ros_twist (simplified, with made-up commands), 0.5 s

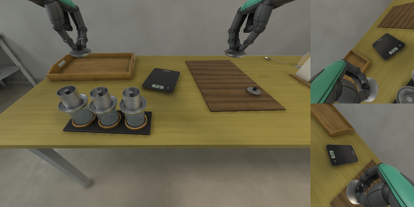R 600 -237 417, 0 0 -100, 94 33 0, 8, tips 14 36 124, 23 62 125, 6 56 124, -10 43 56, -22 42 51. L 604 225 420, 1 -1 -100, -94 35 -1, 9, tips 15 -34 124, 24 -59 126, 6 -57 125, -10 -43 56, -22 -42 51. Base. Head 0 24. Camera 237 2 530, 73 0 -68, 0 -100 0

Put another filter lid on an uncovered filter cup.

right_twist: {linear: {x: 0.000, y: 0.000, z: 0.000}, angular: {x: 0.00, y: 0.00, z: 0.00}}
right_gripper: {position: 0.000}
right_thumb: {thumb_x: 0.000, thumb_y: 0.000, thumb_z: 0.000}
right_index: {index_x: 0.000, index_y: 0.000, index_z: 0.000}
right_middle: {middle_x: 0.000, middle_y: 0.000, middle_z: 0.000}
right_ring: {ring_x: 0.000, ring_y: 0.000, ring_z: 0.000}
right_little: {little_x: 0.000, little_y: 0.000, little_z: 0.000}
left_twist: {linear: {x: 0.000, y: 0.000, z: 0.000}, angular: {x: 0.00, y: 0.00, z: 0.00}}
left_gripper: {position: 0.000}
left_thumb: {thumb_x: 0.000, thumb_y: 0.000, thumb_z: 0.000}
left_index: {index_x: 0.000, index_y: 0.000, index_z: 0.000}
left_middle: {middle_x: 0.000, middle_y: 0.000, middle_z: 0.000}
left_ring: {ring_x: 0.000, ring_y: 0.000, ring_z: 0.000}
left_little: {little_x: 0.000, little_y: 0.000, little_z: 0.000}
cmd_vel: {linear: {x: -0.019, y: 0.102}, angular: {z: -0.004}}
head: {pan: 0.00, tilt: 0.00}
